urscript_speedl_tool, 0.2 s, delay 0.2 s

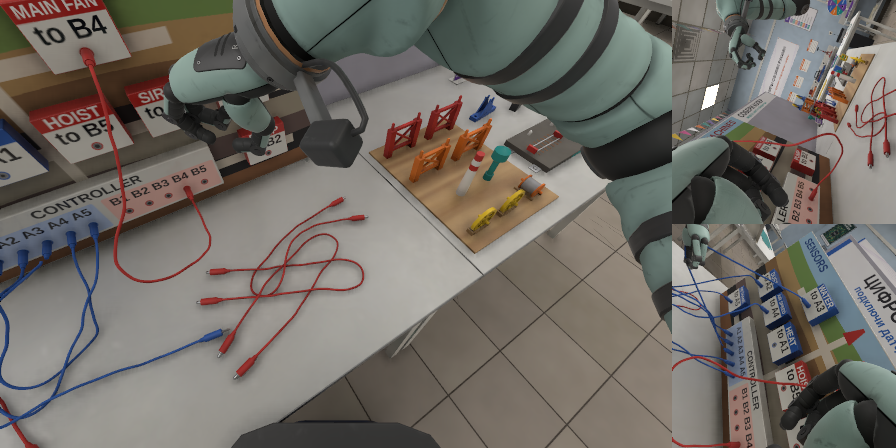R -103 179 222, -17 96 24, -97 -21 15, 7, tips 15 26 90, 15 54 91, 5 36 62. L -446 341 36, 16 78 60, -68 53 -50, 6, tips 11 -27 89, 15 -53 92, 5 -37 62. Base. Head 0 41. Camera 505, 0 81 59, 100 0 0

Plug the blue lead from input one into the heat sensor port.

speedl(in_tool([0.007, -0.001, -0.005, 0.00, 0.00, 0.00]), a=5) # right
rq_move(234) # right
set_thumb([0.000, 0.000, 0.000]) # right
set_index([0.000, 0.000, 0.000]) # right
set_middle([0.000, 0.000, 0.000]) # right
speedl(in_tool([-0.100, -0.017, 0.074, 0.01, -0.01, 0.00]), a=5) # left
rq_move(202) # left
set_thumb([0.000, 0.000, 0.000]) # left
set_index([0.000, 0.000, 0.000]) # left
set_middle([0.000, 0.000, 0.000]) # left
set_base([-0.002, 0.000, 0.01])
set_head([0.00, 0.00])
